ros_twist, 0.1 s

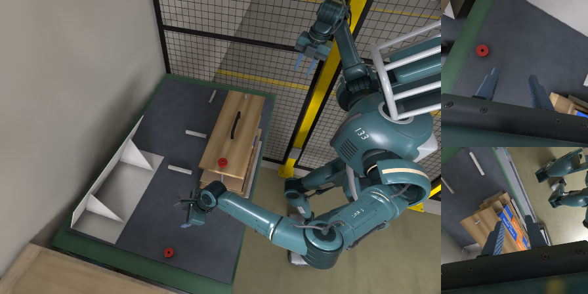R 299 -194 429, 12 -4 -99, -92 36 -12, 36. L 654 309 146, 48 4 -88, 8 -100 0, 50. Base. Camera 500 631 985, 7 -60 -79, -99 -13 1

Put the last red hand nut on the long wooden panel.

right_twist: {linear: {x: 0.000, y: 0.000, z: 0.000}, angular: {x: 0.00, y: 0.00, z: 0.00}}
right_gripper: {position: 0.036}
left_twist: {linear: {x: 0.010, y: 0.022, z: -0.009}, angular: {x: 0.00, y: 0.00, z: 0.09}}
left_gripper: {position: 0.050}
cmd_vel: {linear: {x: 0.000, y: 0.000}, angular: {z: 0.00}}
